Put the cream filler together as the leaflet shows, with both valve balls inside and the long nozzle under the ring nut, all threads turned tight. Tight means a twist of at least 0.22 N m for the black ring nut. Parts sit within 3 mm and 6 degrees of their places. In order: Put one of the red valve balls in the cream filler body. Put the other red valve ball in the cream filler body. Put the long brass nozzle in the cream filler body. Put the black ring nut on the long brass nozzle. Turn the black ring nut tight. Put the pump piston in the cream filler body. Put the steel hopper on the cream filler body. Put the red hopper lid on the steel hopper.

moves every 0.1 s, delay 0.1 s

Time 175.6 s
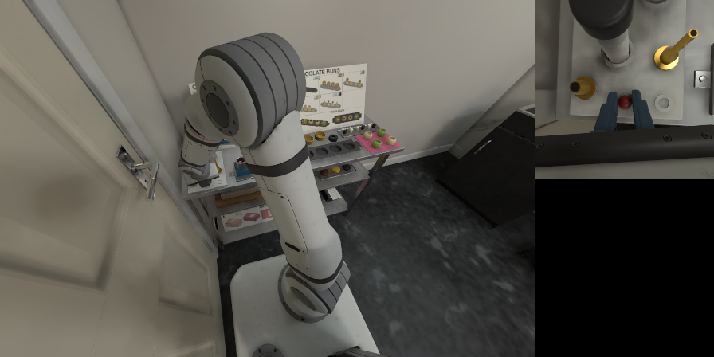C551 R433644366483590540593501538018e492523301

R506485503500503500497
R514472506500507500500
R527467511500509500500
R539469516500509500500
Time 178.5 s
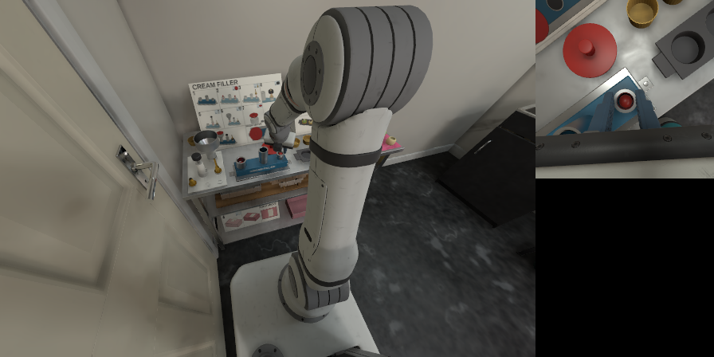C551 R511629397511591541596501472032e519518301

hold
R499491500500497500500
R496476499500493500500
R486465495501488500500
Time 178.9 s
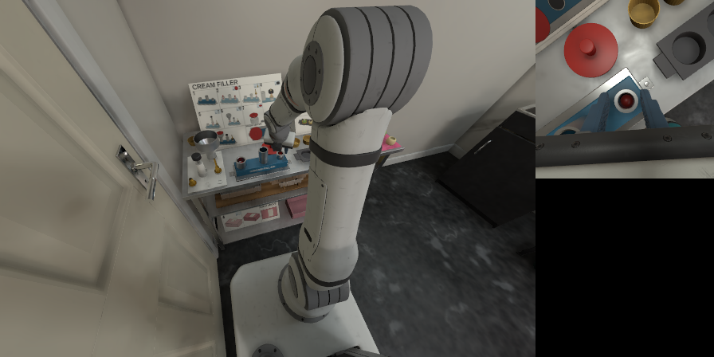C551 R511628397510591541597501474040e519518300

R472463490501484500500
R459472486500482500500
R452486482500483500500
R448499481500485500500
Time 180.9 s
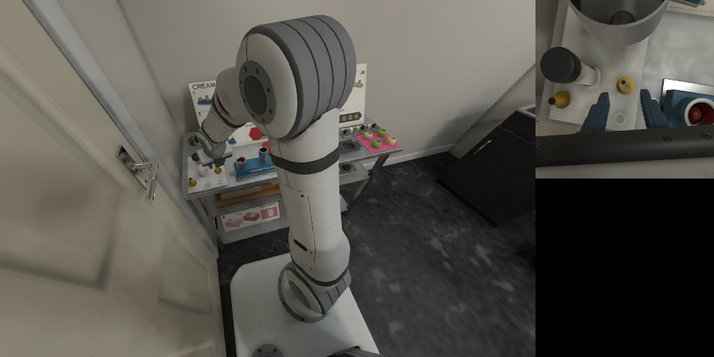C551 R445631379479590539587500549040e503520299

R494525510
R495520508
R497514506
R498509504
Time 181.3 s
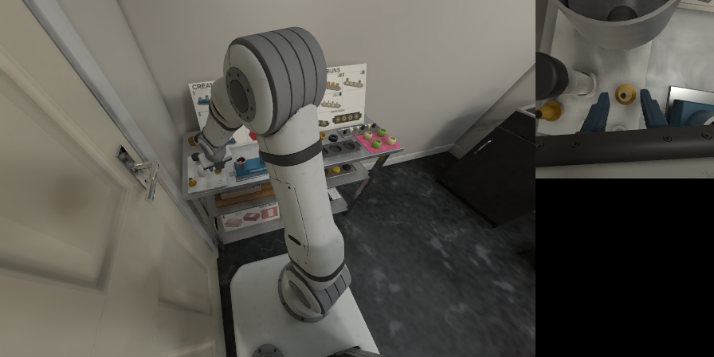C551 R443640383479590539587500549040e497523306

R499504502
hold
hold
hold
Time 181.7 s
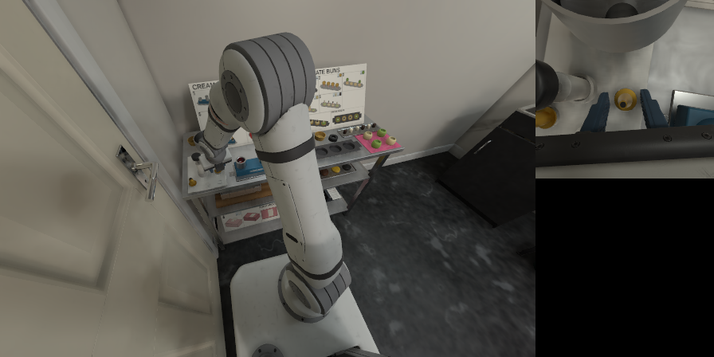C551 R442642384479590539587500549040e496524308

R500499499500500501472
hold
hold
hold
hold
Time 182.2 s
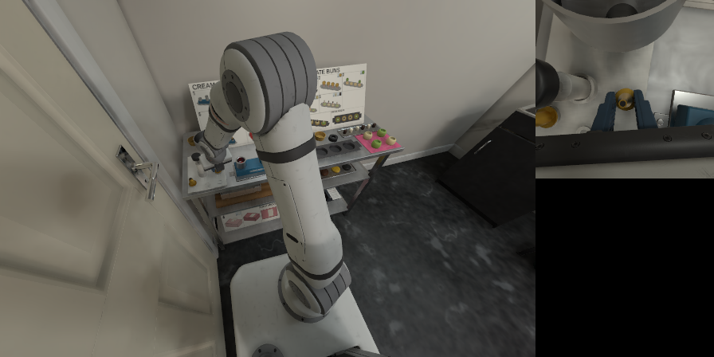C551 R442642384478590539587501549019e496524308

hold
R500498500
R501488501500503499494
R504476502500507499500
R512468503500512500500
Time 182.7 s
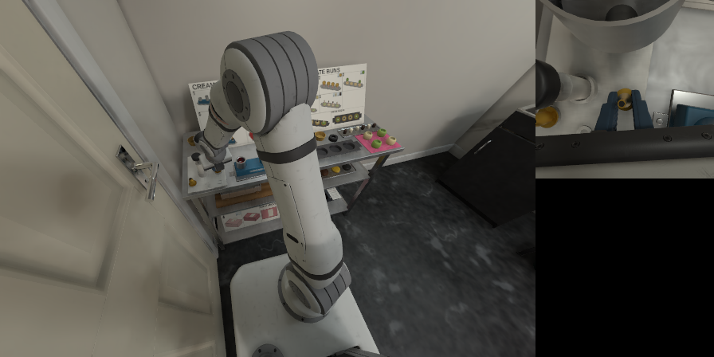C551 R442640384479590539588500547017e497524307

R522466504500516500500
R534468507500518500500
R542472509500517500500
R548477510500516500500
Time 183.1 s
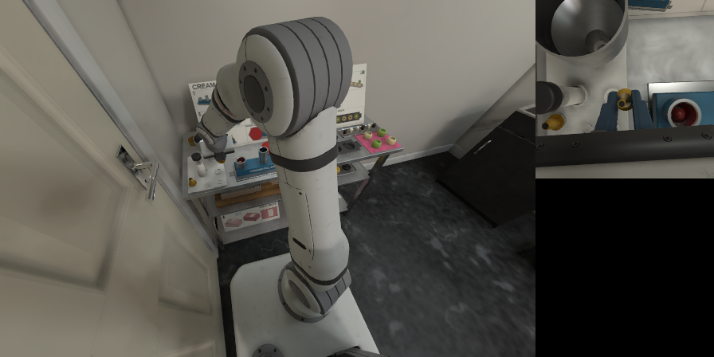C551 R451627386487590542596501528017e504520300

R549481510500515499500
R550483510500516499500
R551484510500516500500
R551484510500517500500
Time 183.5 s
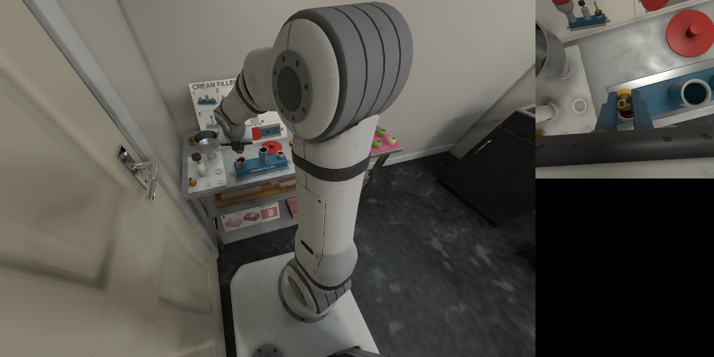C551 R471618390497590544600501506017e512517294

R551485510500517499500
R550487510500517499500
R550491510500517499500
R545500509500517499500
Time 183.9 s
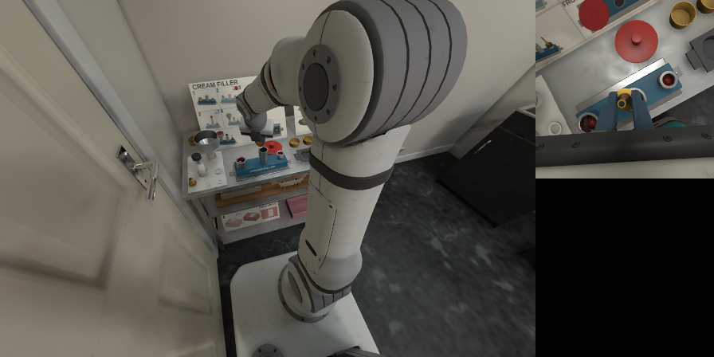C551 R492612393507590543598501481017e517515291

R537509508500518499500
R528520505500518500500
R520526503500517500500
R511527501500513500500
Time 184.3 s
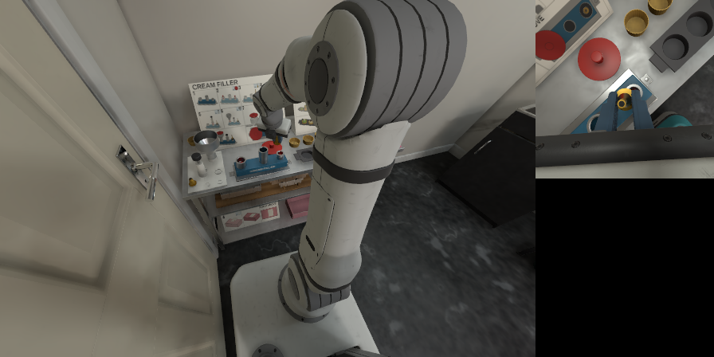C551 R509615396518590540590501457017e519516294

R504523501500510499500
R501514500
hold
hold
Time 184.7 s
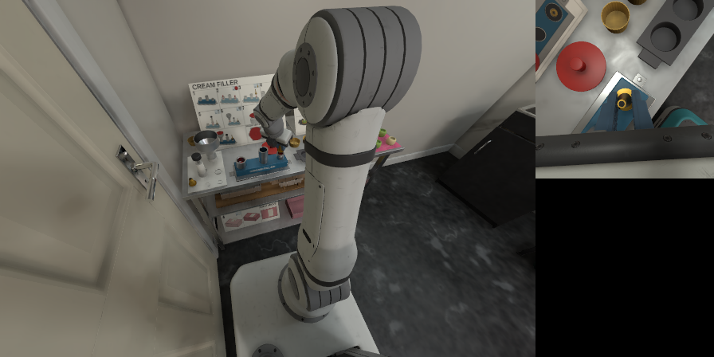C551 R512625397525590537583500444017e517518301

hold
hold
R500502499
R500504498
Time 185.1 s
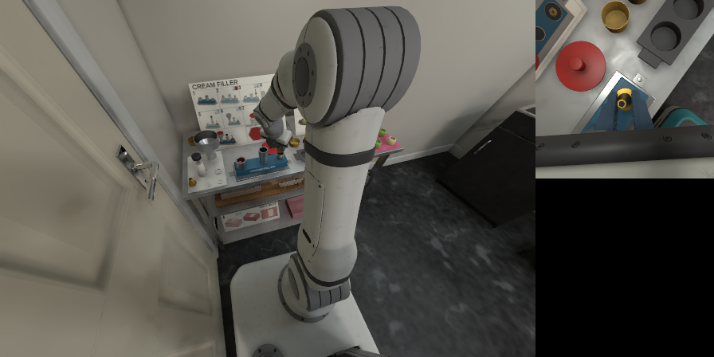C551 R512625397524590537583500444017e517518301

R500505499
R500504500
R500505500
R500505500
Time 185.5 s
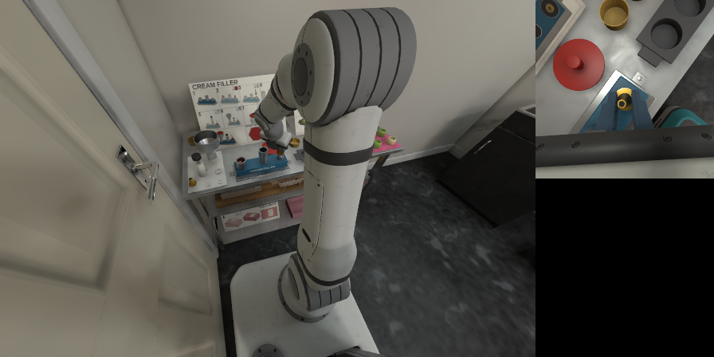C551 R512627396524590537583500444017e516518302

R500504500
R500504500
hold
hold
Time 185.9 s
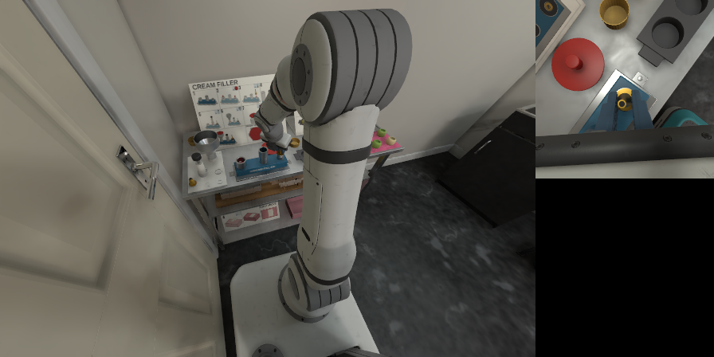C551 R512628397524590537583501444017e516519303

R500500500500500500500
hold
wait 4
R500500500499500500540
R500500499499500500540
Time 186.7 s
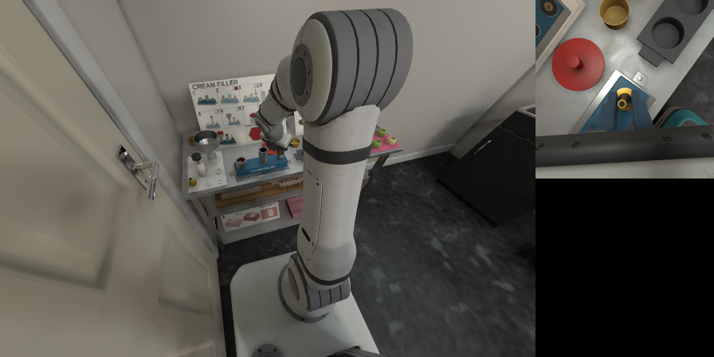C551 R512628396524590537583501444017e516519303

R500500500500500500540
R500500500500500500540
R500500500500500500535
hold
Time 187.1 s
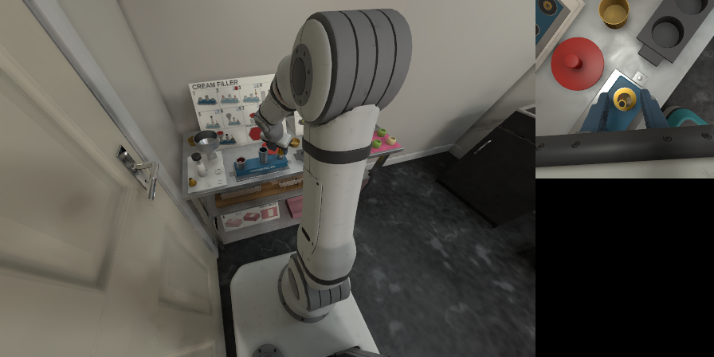C551 R512628396524590536583500444045e516519303

hold
hold
hold
R500499500
R501497500500502501500
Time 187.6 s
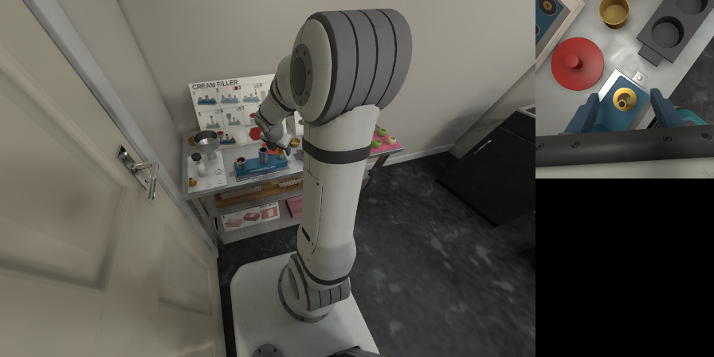C551 R512628396524590537583500444066e516519303

R504493501500510503500
R509489504500519506500
R520489511499526508500
R532492518499530508500
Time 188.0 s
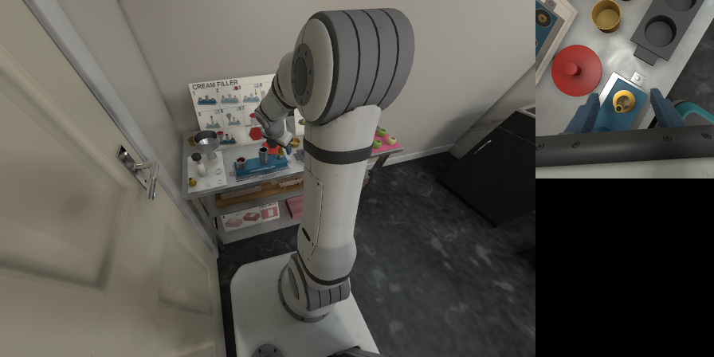C551 R513625397525591533574504433066e517519303

R541499524499529508500
R544504527499526508500
R546508528499527508500
R546509528499529508500
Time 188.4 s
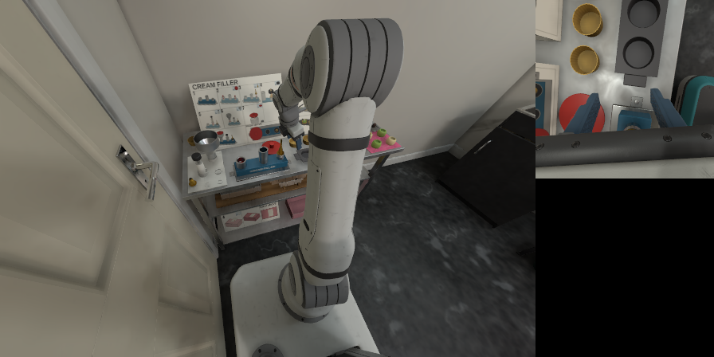C551 R529624406525595521541510409066e521522313

R546509528500531508500
R546509528500531508500
R546509528499531508500
R545509529499530508500
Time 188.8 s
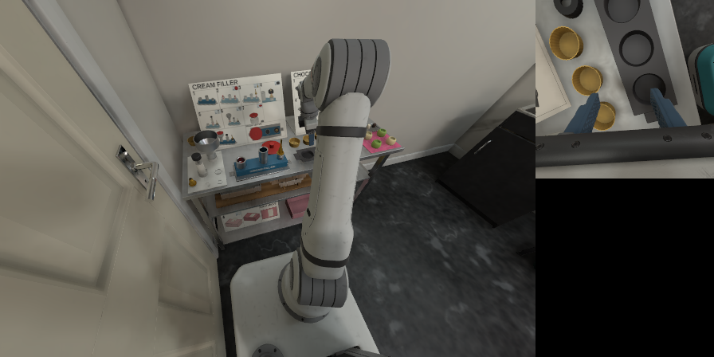C551 R549628417520597510497511401066e529530328

R545509529500530508500
R545509529500530508500
R544509528500530509500
R542509527500529508500
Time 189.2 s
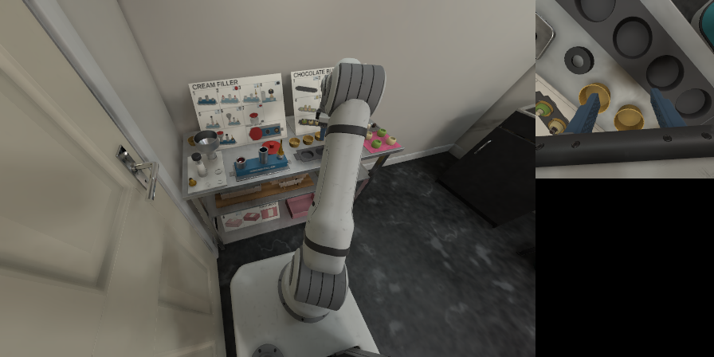C551 R568632429510599502453507412066e541543342

R534507522500523506500
R525505517500517505500
R513502509500509503500
R505501503
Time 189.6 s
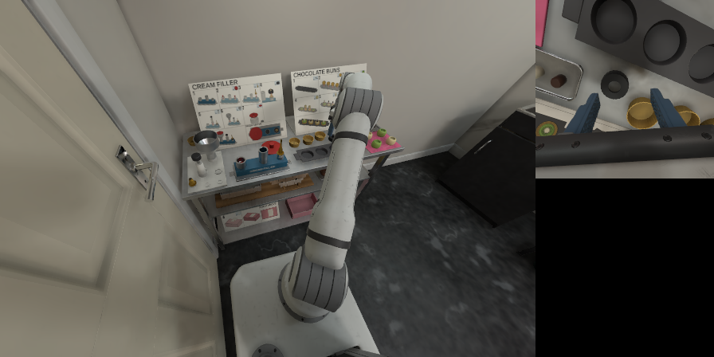C551 R582635438500600500425500433066e552559352

hold
hold
R501508501500500499500
R502516503501500499500
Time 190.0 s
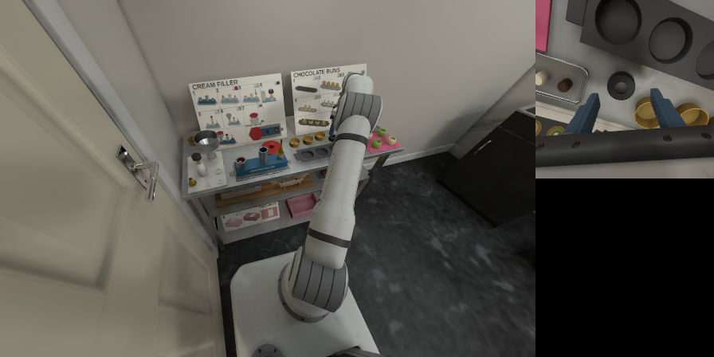C551 R584636439499600500424499435066e553561353

R503521503
R503519502
R501515501
R500513500
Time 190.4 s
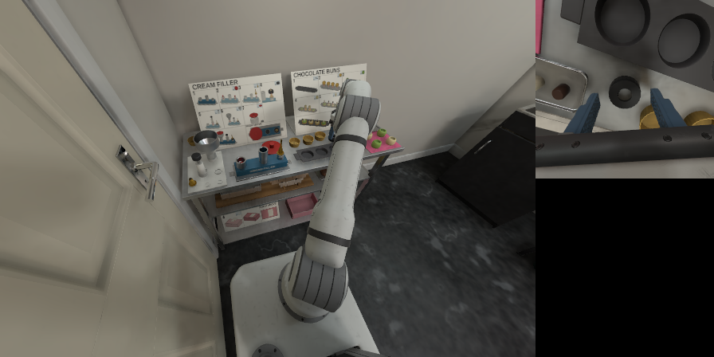C551 R585643440500600501424500435066e553564354

R500510500
R500507500
hold
hold
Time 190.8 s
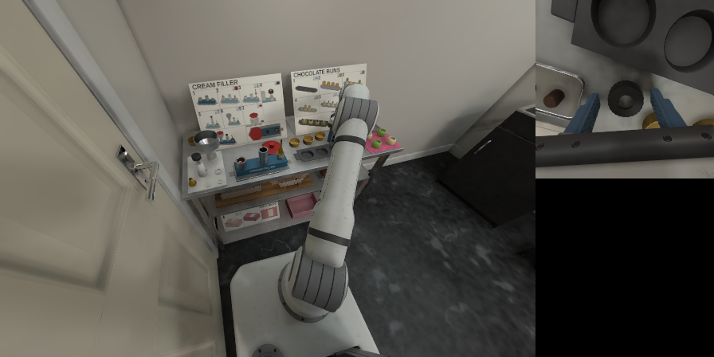C551 R585648440500600501424500435066e554565355

hold
hold
R500500500500500500470
hold
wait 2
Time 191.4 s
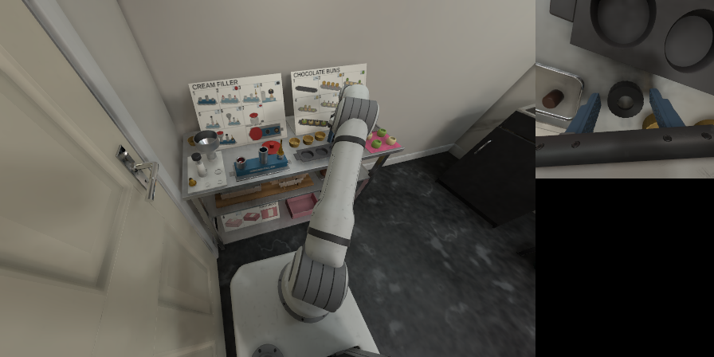C551 R585648440500600501424500435059e554565355

hold
hold
R500497500
R499487499500494500500
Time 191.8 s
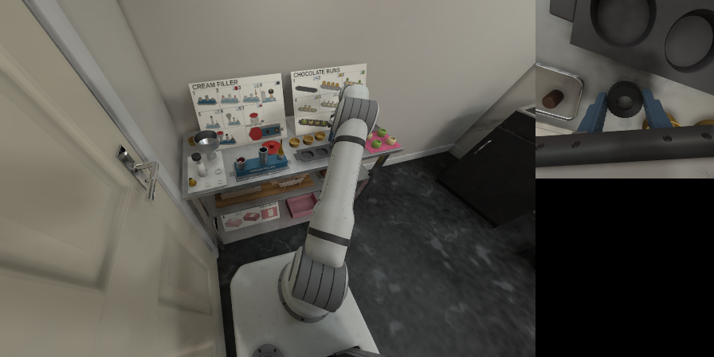C551 R585648440500600501424500435045e554565355

R498475498500487500500
R492468494500479500500
R485468490500472500500
R475470485500469500500
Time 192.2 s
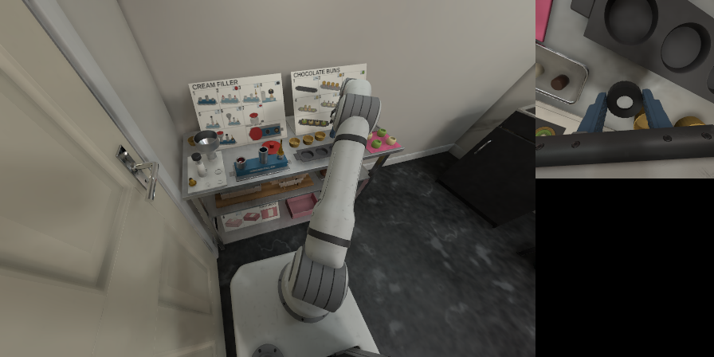C551 R583639439500600501436501423045e552561353

R468472480500469500500
R462476476500470500500
R459479474499471500500
R457482473499470500500
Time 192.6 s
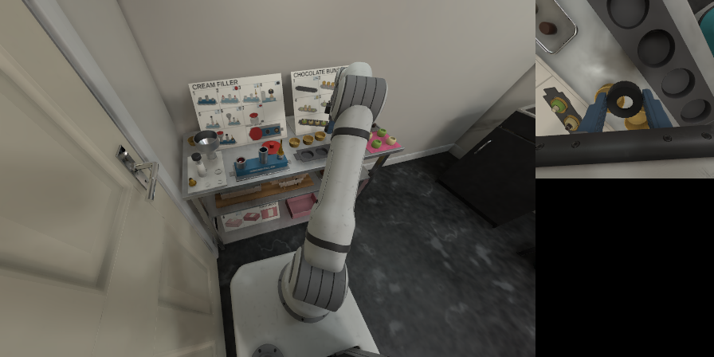C551 R571628432500600501476501403045e545547344

R457483473500469500500
R457484472500468500500
R457484472500468500500
R456484473499468500500
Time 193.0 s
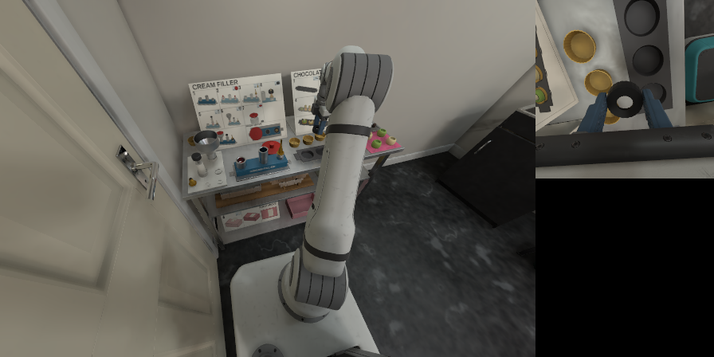C551 R552620421500600501521501402045e535534333

R456483473499469501500
R457484473499470501500
R457484472500471500500
R456485472500473500500
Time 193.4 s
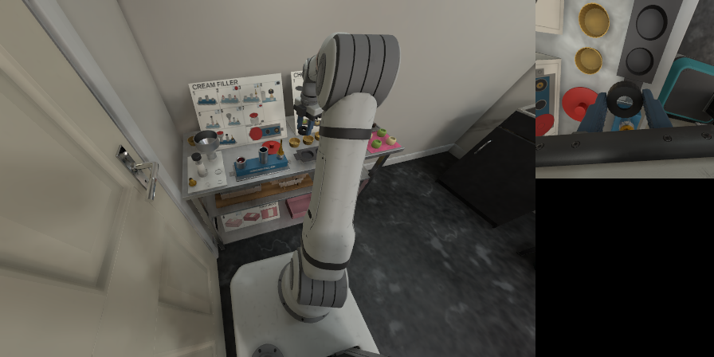C551 R534614410500600500562500421045e528526321

R457486473500474501500
R463491477499474501500
R470496481499473500500
R481501488500476500500
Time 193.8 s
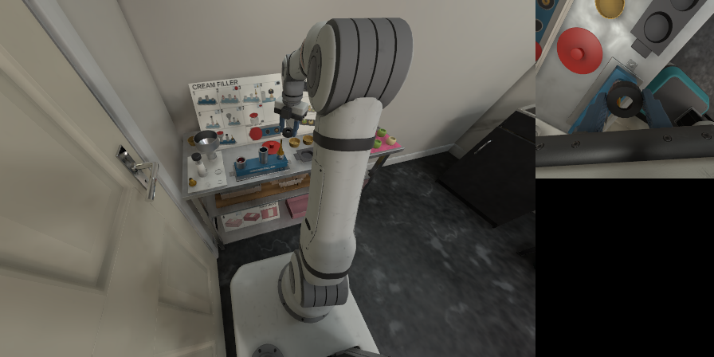C551 R516608399500600501587500451045e522521310

R491503494500482501500
R498503498500491501500
R500502501500497500500
hold
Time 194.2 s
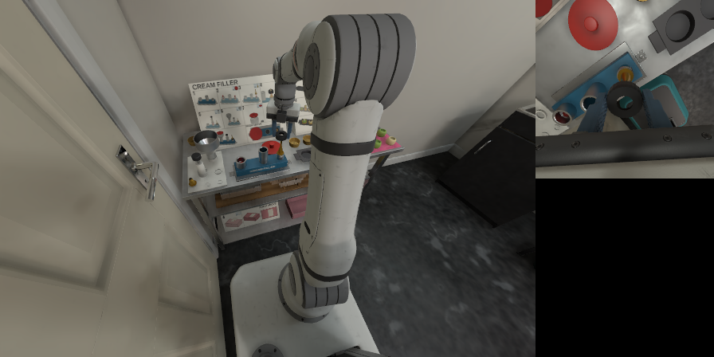C551 R511609396499600500597501476045e520520307

R500499500
hold
hold
R500511500
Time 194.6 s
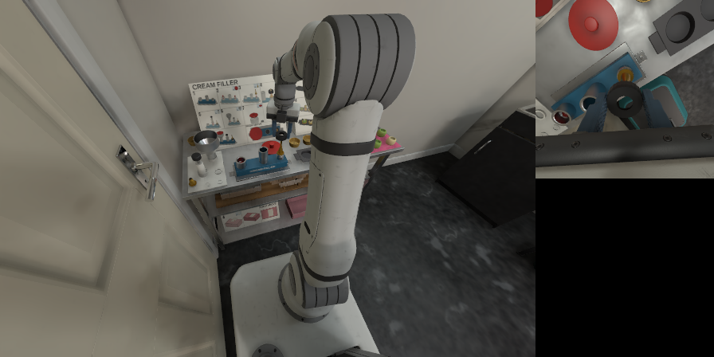C551 R511609396500600501597500476045e520520308

R501522500500499500500
R501530500500498500500
R500531500500498500500
R500527500500498500500
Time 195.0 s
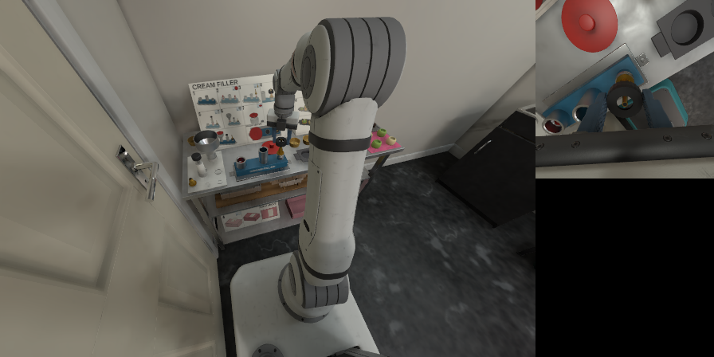C551 R511619396500600500598500478045e520521310

R500522500500498500500
R500516500500498500500
R500512500
R500509500
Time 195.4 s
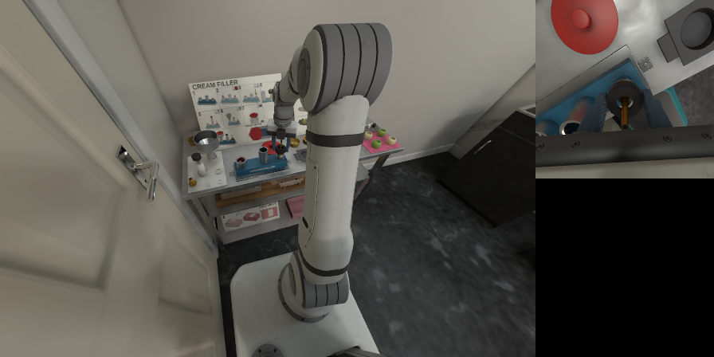C551 R511627396500600500598500481045e520523314

R500506500
R500505500
R500504500
hold
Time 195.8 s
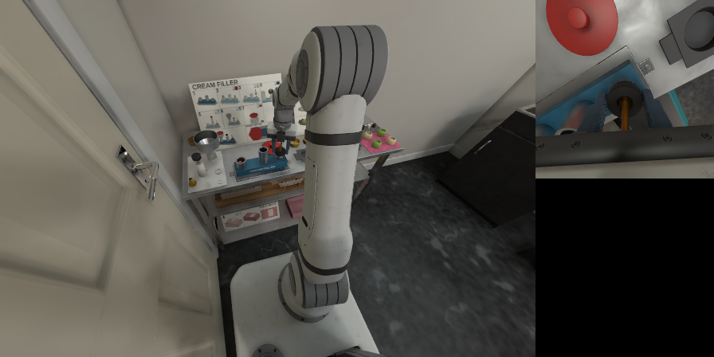C551 R511630396500600500598500481045e520523316

hold
R500502500500522500500
R500502500500545500500
R500502499500556500500
R500502499500557500500
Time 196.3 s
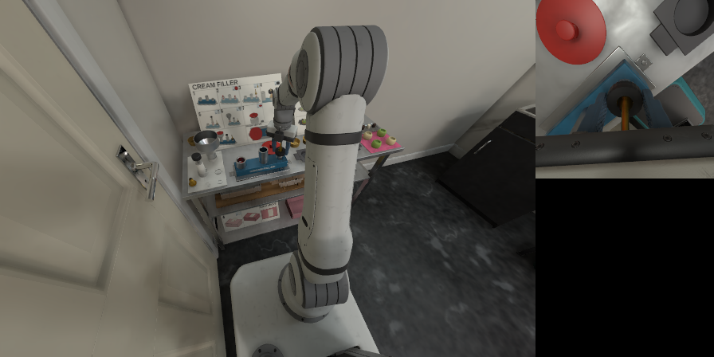C551 R511630396500600500588500452045e520524316

R500502499500558500500
R500502499500558500500
R500502499500558500500
R500502499500557500500
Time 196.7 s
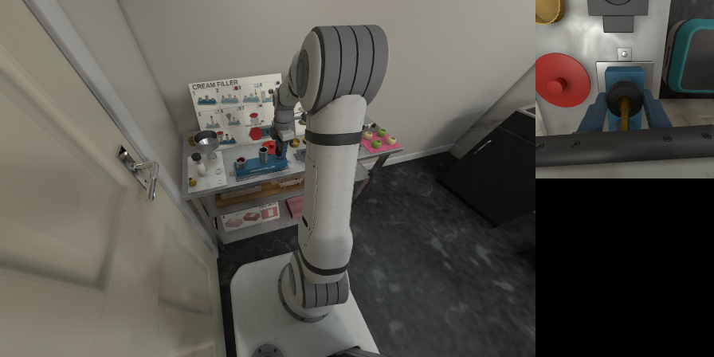C551 R511630396500600500525500403045e520523316

R500502499500557500500
R500502499500558500500
R500502499500558500500
R499502499500557500500
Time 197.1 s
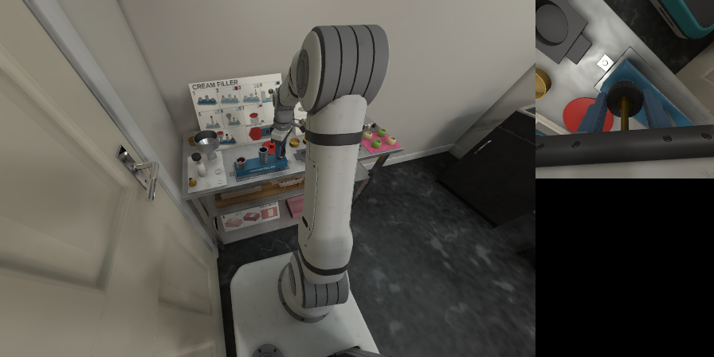C551 R511630396500600501446500416045e520523316

R499502499500557500500
R499502499500558500500
R499502499500558500500
R499502499500557500500
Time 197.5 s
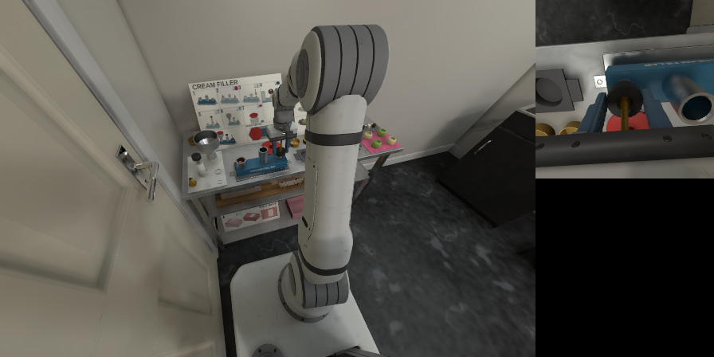C551 R511630396500600501402500483045e520523315

R499502499500557500500
R499502500500558500500
R499502500500558501500
R499502500500558501500
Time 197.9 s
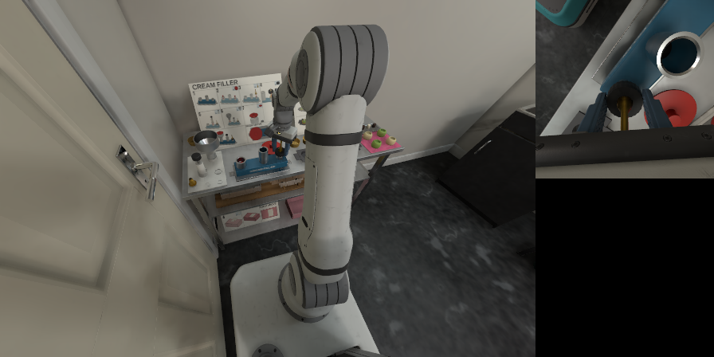C551 R511630396500600501420500560045e519523316

R499502500500557500500
R499502500500557500500
R500502500500558501500
R500502500500558501500
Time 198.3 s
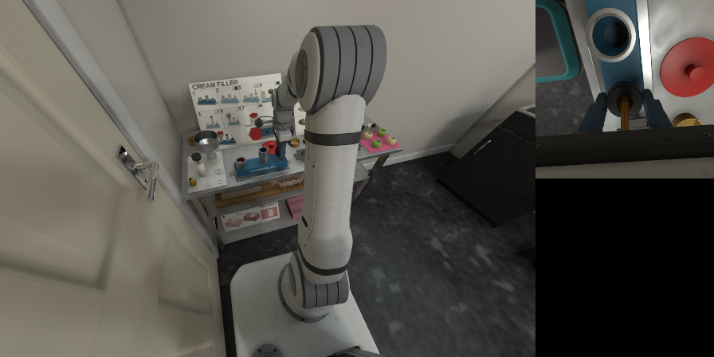C551 R511631396501600500490500599045e519523316

R500502500500557500500
R500502500500557500500
R500502500500558500500
R500502500500554500500
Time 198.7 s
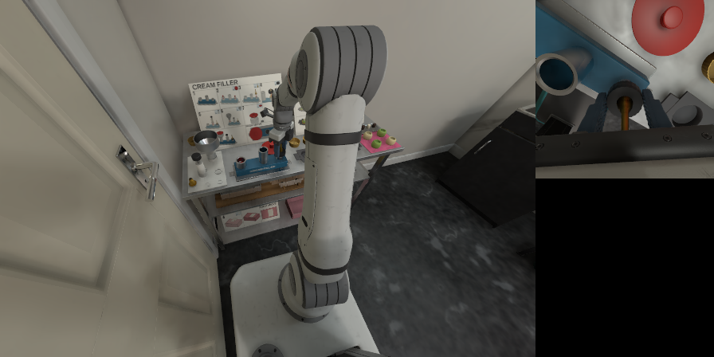C551 R511631396500600500566500575045e519524316

R500502500500535500500
R500502500500514500500
hold
hold
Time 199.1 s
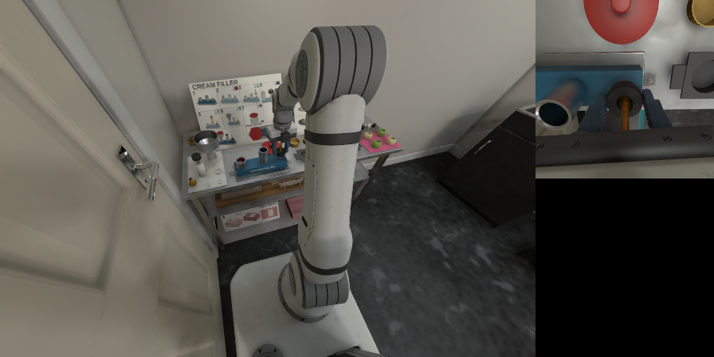C551 R511631396500600500594500533045e519524316

R500500500
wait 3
R500500500500500500510
R500500500500500500509
hold
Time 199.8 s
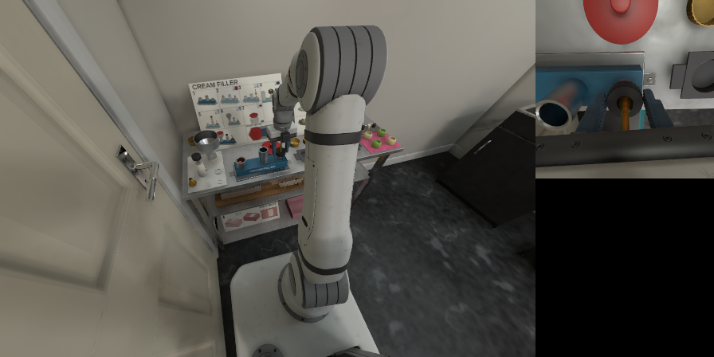C551 R511631396500600500594500533052e519524316

hold
R500500500500499500500
R500501500500482500500
R500501500500459500500
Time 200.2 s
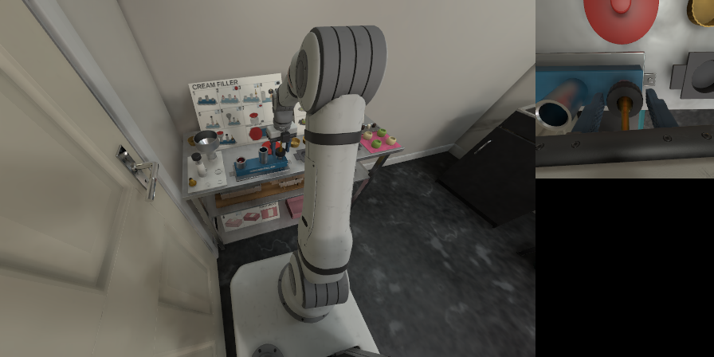C551 R511631396500600500593500536054e519524316

R500501499500446500500
R500500499500443500500
R500500500500443500500
R500500500500443500500
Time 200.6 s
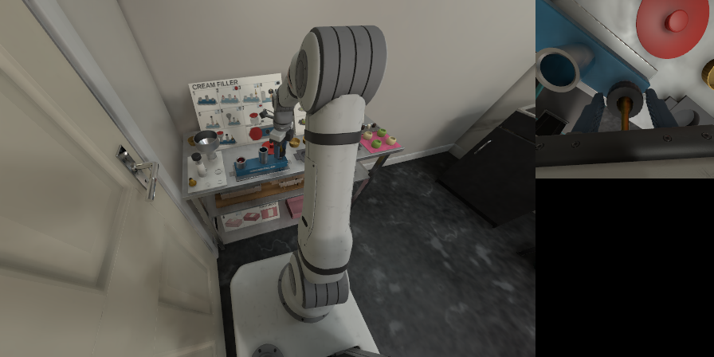C551 R511631396500600500543499590054e519524316

R500500500500442500500
R500499500500442500500
R500499500500443500500
R500499500500443500500
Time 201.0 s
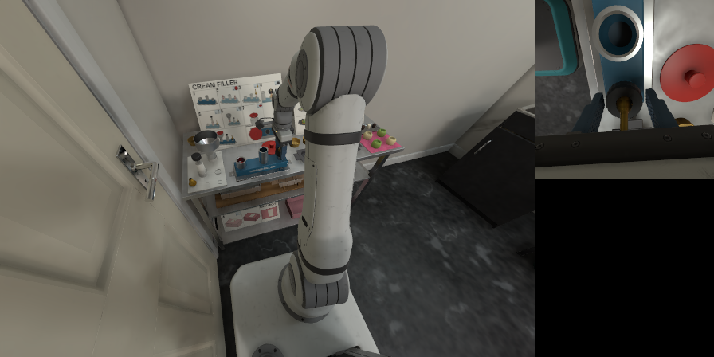C551 R511631396500600501462499592054e519524316

R500500499500442500500
R500500500500442500500
R500499500499443500500
R500499500500443500500
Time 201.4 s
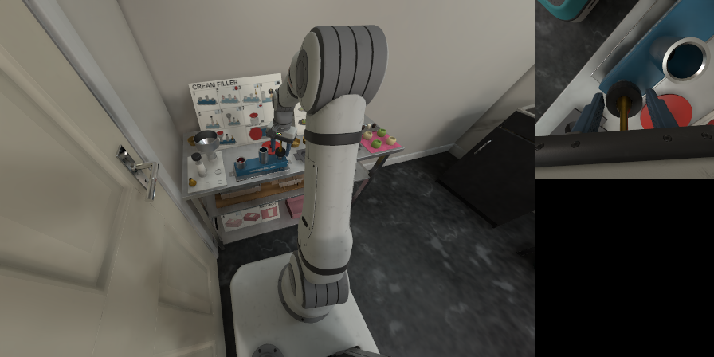C551 R511631396500600501406500534054e520524316

R500500500500443500500
R500500499500442500500
R500500500500442500500
R500499500500443500500
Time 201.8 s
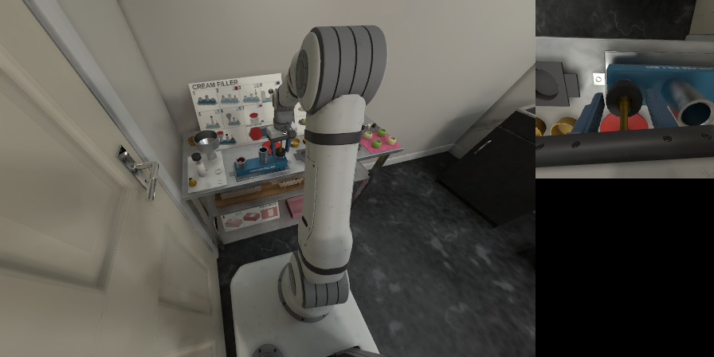C551 R511631396500600500412500453054e520524316

R500499500500443500500
R500500500500442500500
R500500499500442500500
R501499500501443500500
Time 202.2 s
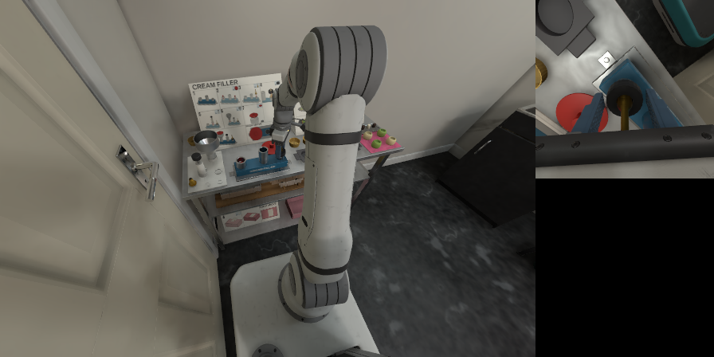C551 R511631396500600500476500403054e520524316

R500499500501443500500
R500500500500443500500
R500500500500442500500
R500499500500442500500
